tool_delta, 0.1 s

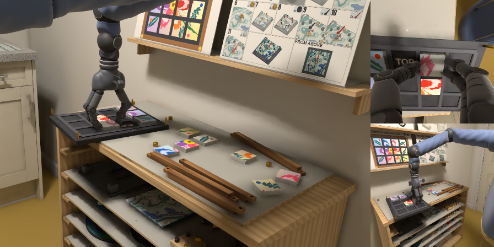R -230 441 1247, -2 100 -1, -82 -2 -57, 53, tips 0 -39 176, 15 37 178, -15 37 178. Base. Camera 493, 2 33 94, 100 -7 0

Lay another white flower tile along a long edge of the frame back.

R500500500500500500501t500498500i500502500m500502500 B500500500
